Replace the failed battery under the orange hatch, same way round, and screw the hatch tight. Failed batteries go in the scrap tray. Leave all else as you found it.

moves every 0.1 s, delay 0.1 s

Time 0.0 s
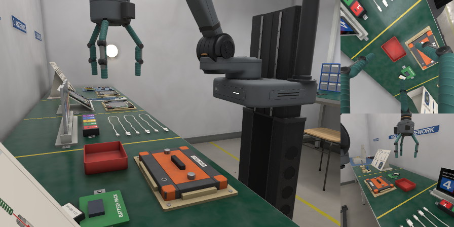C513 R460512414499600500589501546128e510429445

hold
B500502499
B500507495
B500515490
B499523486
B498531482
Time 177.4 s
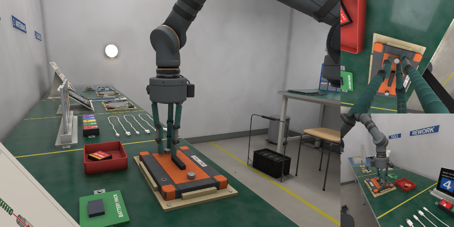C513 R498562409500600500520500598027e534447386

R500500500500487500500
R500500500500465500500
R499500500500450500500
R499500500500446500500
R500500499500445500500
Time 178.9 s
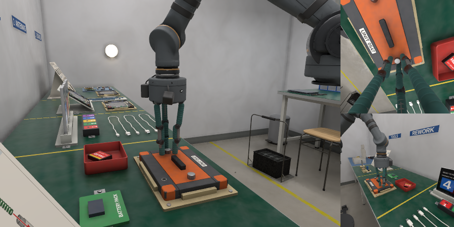C513 R498562409500600500444500417027e533443392

R500500500500445500500
R500500500500445500500
R500500500500445500500
R500500500500445500500
R500500500500445500500
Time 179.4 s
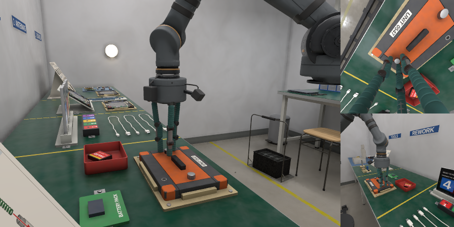C513 R498562409500600500543500410027e533442395

R500500500500444500500
R500500500500445499500
R500500500500445499500
R500500500500445500500
R500500500499445500500
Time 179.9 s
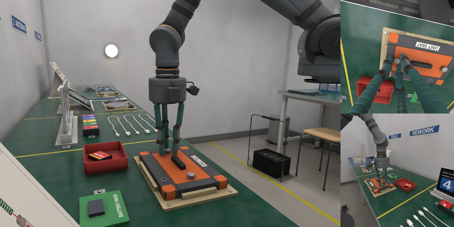C513 R498562409500600500600500493027e534442397

R500500500499445500500
R500500500500458500500
R500500500500480500500
R500500499500495500500
R500500500
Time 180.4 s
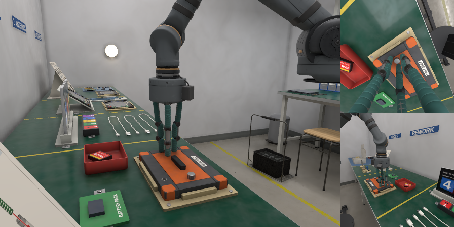C513 R498562409500600500586500551027e534443399

hold
R500500500500500500479
R500500500
hold
hold
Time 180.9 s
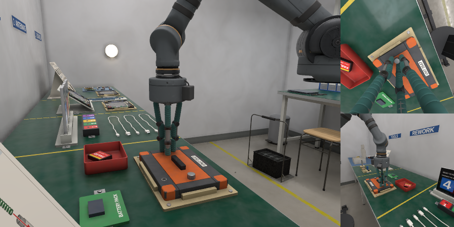C513 R498562409500600500586500551017e534443399

hold
hold
hold
hold
R500500500500513500500
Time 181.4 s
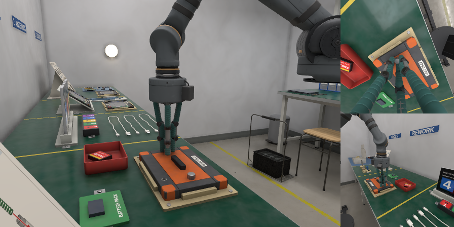C513 R498562409500600500586500551016e534443399

R500500500500535500500
R500500500500550500500
R500500500500554500500
R500500500500555500500
R501500500500555500500
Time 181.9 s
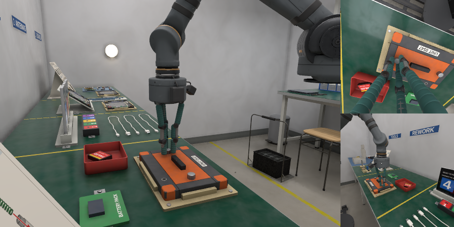C513 R498562409500600500594500467016e533443397

R501500500500555500500
R501500500500555500500
R501500500500555500500e499501493
R501500500500556500500
R501499500500555500500
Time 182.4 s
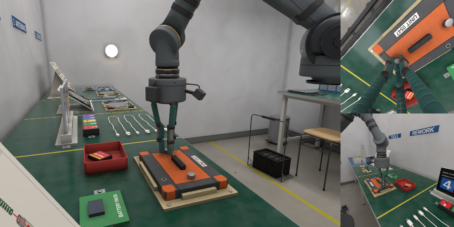C513 R498562409500600500519500402016e533443394

R501499500500555500500
R501499500500556500500
R501499500500555500500
R501499500500555500500
R501499500500555500500
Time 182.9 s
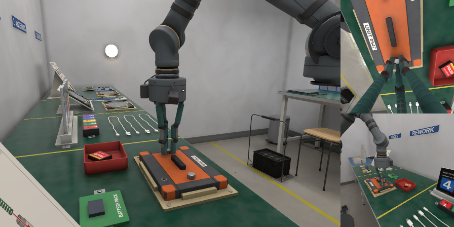C513 R498562409500600500424500435016e533444392

R501499500500555500500
R501499500500555500500
R501499500500555500500
R501499500500555500500
R501499500501555500500
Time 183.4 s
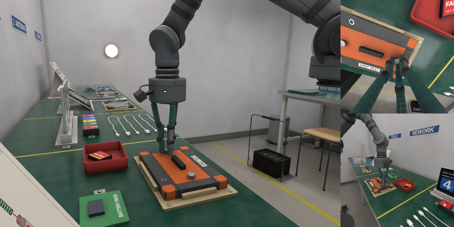C513 R498562409500600499406500533016e533445390

R501499500501555500500
R501499500500555500500
R501499500500555500500
R501499500500555500500
R501499500500551500500
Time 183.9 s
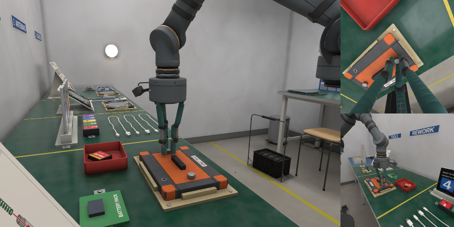C513 R498562409500600499479500598017e534446387

R501499500500546499500
R501500500500541499500
R501500500500536500500
R501500500500532500500
R501500500500524500500
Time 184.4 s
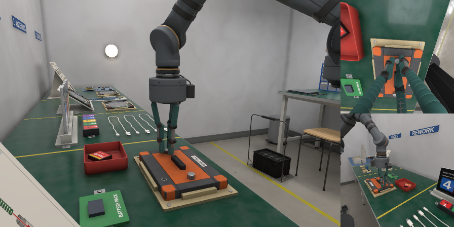C513 R498562409500600500550501587016e534448386

R501500500500511499500
hold
hold
R501500500500500500516
hold
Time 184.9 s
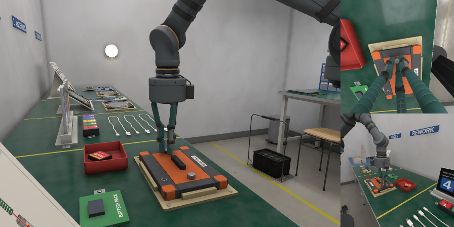C513 R498562409500600500558500581017e534448385

hold
hold
hold
hold
R500498500500500500540
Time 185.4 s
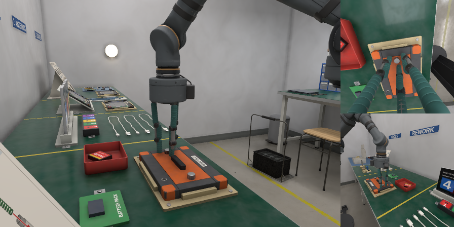C513 R498562409500600500558500581032e535448385

R500489500500500500540
R500478500500500500540
R499467500502500501540
R498460499505500502540
R498466497508500502540e516487472
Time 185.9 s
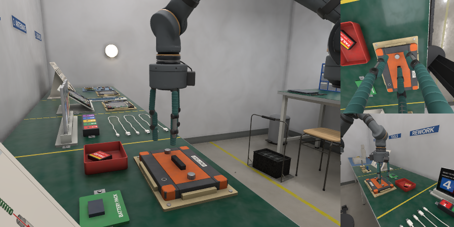C513 R498548409498600503558498581064e540440381

R497477497509500503540e516503465
R497481497510500504540e519515462
R499482498511500503540e522523463
R499481499512500503538
R498481499512500504500
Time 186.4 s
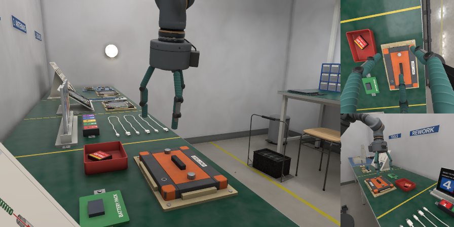C513 R496537408491597522559487580108e551447362

R498482499511500504500e524540479
R500489499507500502500e516532488
R501497499e505513496
hold
hold
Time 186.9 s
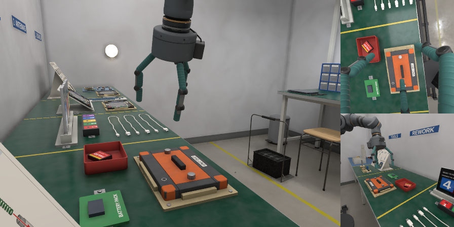C513 R496532407488594531559481578128e558458357

hold
hold
hold
hold
R500500499
hold
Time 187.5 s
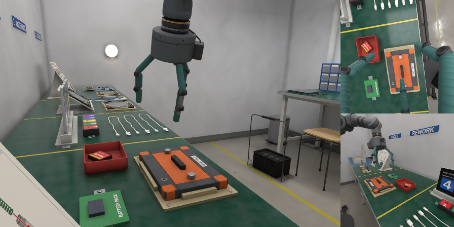C513 R496532407488594531559481578128e557458357

hold
R500500500
hold
hold
hold
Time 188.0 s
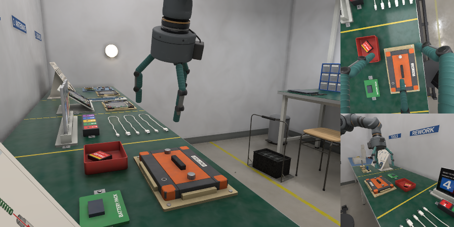C513 R496532407488594531559481578128e557458357

hold
hold
hold
hold
hold
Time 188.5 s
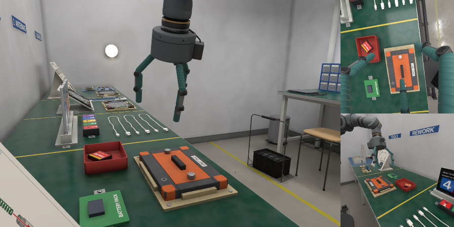C513 R496532407488594531559481578128e557458357

done
